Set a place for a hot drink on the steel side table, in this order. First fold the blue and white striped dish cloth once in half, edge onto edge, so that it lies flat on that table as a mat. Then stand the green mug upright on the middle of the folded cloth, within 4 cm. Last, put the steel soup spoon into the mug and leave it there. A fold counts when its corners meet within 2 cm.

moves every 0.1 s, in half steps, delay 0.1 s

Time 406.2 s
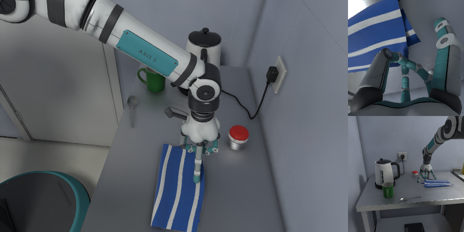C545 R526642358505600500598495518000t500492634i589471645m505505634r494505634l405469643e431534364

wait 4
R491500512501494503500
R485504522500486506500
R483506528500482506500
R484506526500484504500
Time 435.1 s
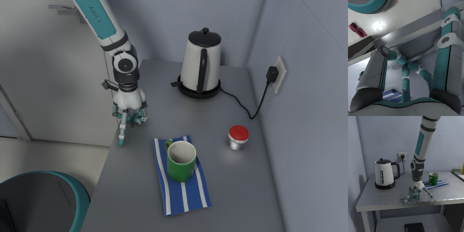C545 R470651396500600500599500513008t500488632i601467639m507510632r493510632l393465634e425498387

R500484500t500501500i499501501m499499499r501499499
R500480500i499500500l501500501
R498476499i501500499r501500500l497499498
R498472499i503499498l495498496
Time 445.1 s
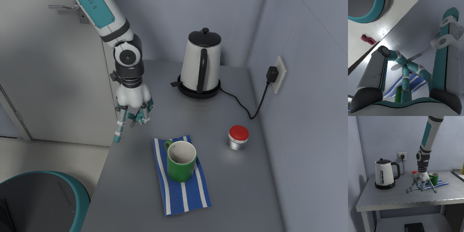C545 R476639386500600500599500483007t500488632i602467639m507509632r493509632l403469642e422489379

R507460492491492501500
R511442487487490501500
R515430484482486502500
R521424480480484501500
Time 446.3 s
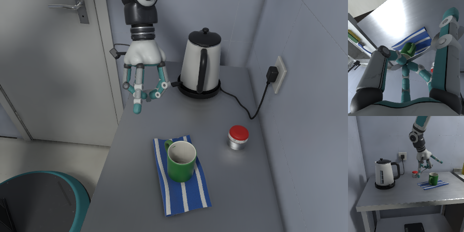C545 R491599366512587452598498520007t500488632i602467639m507509632r493509632l403469642e412473383

R537464448465478491500
R533476448464478488500
R529486451463478484500
R529494451464476482500
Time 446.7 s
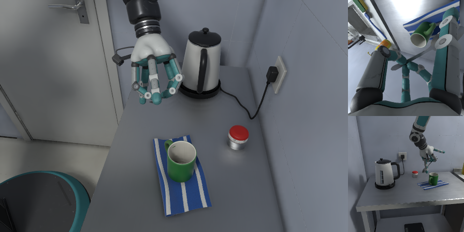C545 R500591354527570434593499537007t500488632i602467639m507509632r493509632l403469642e413475383

R531500452466476483500
R529506451468478483500
R529506453470480484500
R522506466477484487500
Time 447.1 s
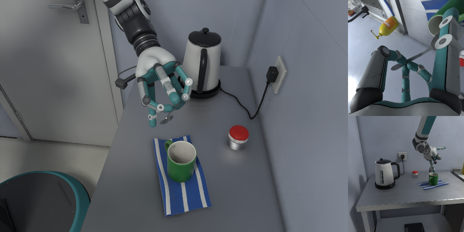C545 R508590344547547425585499553007t500488632i602467639m507509632r493509632l403469642e418481381

R511504476485490490500
R502502488491494495500
hold
hold
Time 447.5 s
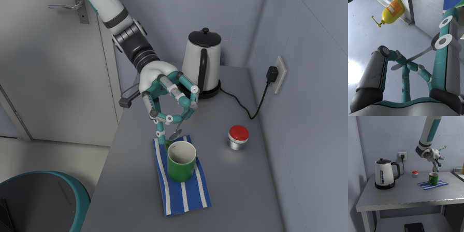C545 R512591339555536425581500559007t500488632i602467639m507509632r493509632l403469642e420484380

R498498499
R498498499
R498502499l494498496
R496510499i501500499
R496514499i502499498m499498498l493498495
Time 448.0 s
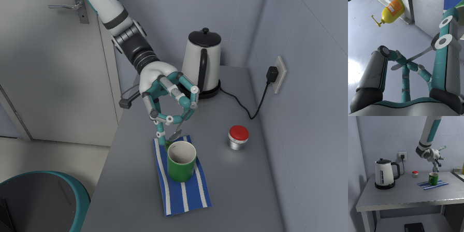C545 R512592339555536425581500559007t500488632i602467639m507509632r493509632l401468641e420485380

R499516497i503499497l495498496
R499518497t500501499i505498496r500500501l496499497
R498516499i506498495m499498499l496499497
R496522499i506498495l496499496
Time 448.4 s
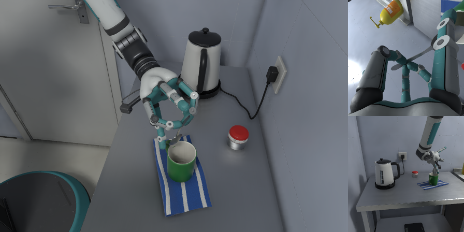C545 R512596339555536425581500559007t500488632i601467639m507509632r493509632l396466637e422488380

R496532499i506498495m499499499
R498538499
R498540499l496499497
R498540499
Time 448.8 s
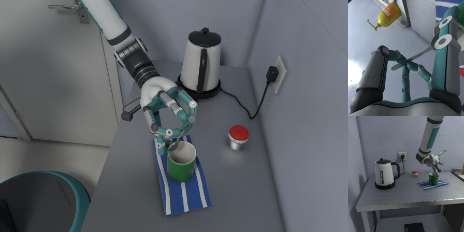C545 R512603339555536425581500559008t500488632i604466637m507509632r492510633l397467638e425495380

R498538499
R496538499
R498536499
R498530499
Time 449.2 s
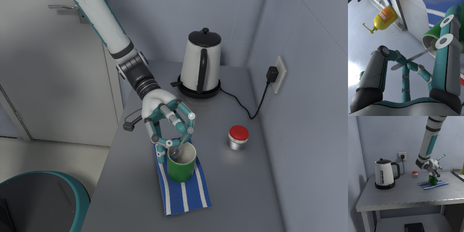C545 R512613339555536425581500559008t500488632i605466636m506509632r492510633l392465634e427502380

R498524499
R498520499
R498516499
R498512499
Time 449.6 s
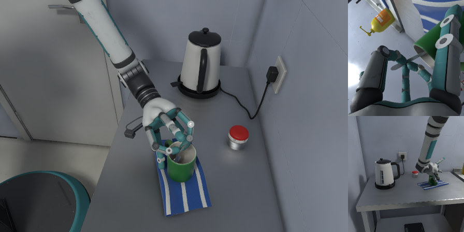C545 R512618339555536425581500559008t500488632i605466636m506509632r492510633l392465634e429507380

hold
hold
hold
R496498500i502499498
Rt500501500i501500500m500499500
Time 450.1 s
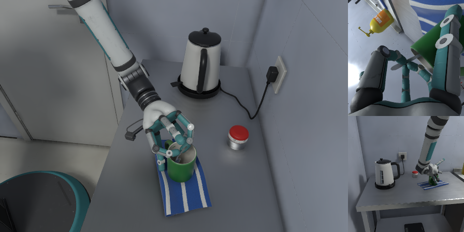C545 R512620339555536425581500559008t500488632i605466636m506509632r492510633l392465634e429507380

R497496503t500499500m500501500r500501500
Rm501501500r499501500
Rt500498500i501500500m501502500r499502500
R495496502t500498500i498500502m501502500r499502500
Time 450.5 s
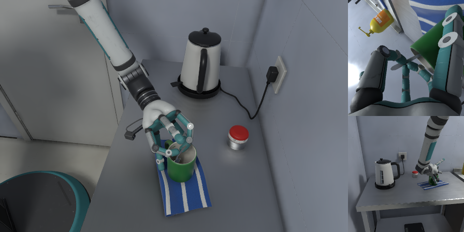C545 R512620339555536425581500559010t500487632i605466636m507510632r492510633l392465634e429507380

R489488511t500495500i503499498m503505500r497504500l498499498
R483478521t500492500i505498496m505507500r495507499l497499497
R479472526t500489500i507498494m507509500r494509499l496499496
R478468524t500492500i505498495
